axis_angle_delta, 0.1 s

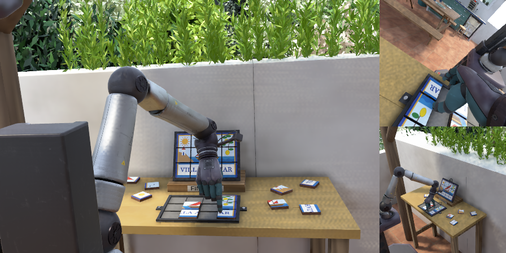R 402 -244 47, 1 -13 -99, -100 -7 0, 43, tips 15 7 124, 15 87 126, 6 43 74, -10 41 64, -22 39 58. Base. Camera -634 -350 500, 96 17 -20, 16 -98 -6

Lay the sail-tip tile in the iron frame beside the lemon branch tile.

position: 3.0 4.1 1.4; rotation: -0.05 -0.32 0.95 9.9; thumb: 0.0 0.0 0.0; index: 0.0 0.0 0.0; middle: 0.0 0.0 0.0; ring: 0.0 0.0 0.1; little: 0.1 0.0 0.1
